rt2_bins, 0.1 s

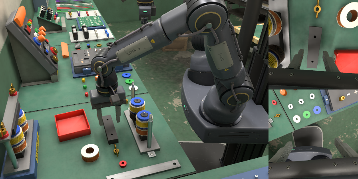R 360 -112 233, 0 0 -100, 0 -100 0, 110. L 481 254 52, 0 0 -100, 95 30 0, 50. Base. Camera 378 906 604, 2 -84 -55, -100 -2 0

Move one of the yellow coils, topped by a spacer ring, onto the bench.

0 128 128 128 128 128 128 0 123 126 144 128 128 128 140 128 128 128
